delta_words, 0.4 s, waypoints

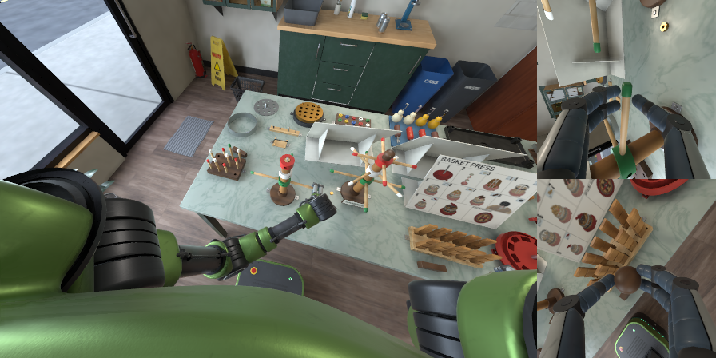R 785 685 16, 29 84 46, 41 33 -85, 28, tips 0 -23 145, 12 22 146, -12 22 146. L 215 744 374, 22 50 84, -20 86 -46, 15, tips 0 16 146, 12 -17 147, -12 -15 147. Base. Camera 898, 0 86 50, 100 0 0

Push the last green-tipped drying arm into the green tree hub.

R right 0 tipaway 0 close 16t500521492i500486496m500483494 L left 13 up 34 near 16 tipnear 2 ccw 5 tipright 3 open 16t500508500i500493500m500492500 B500500500
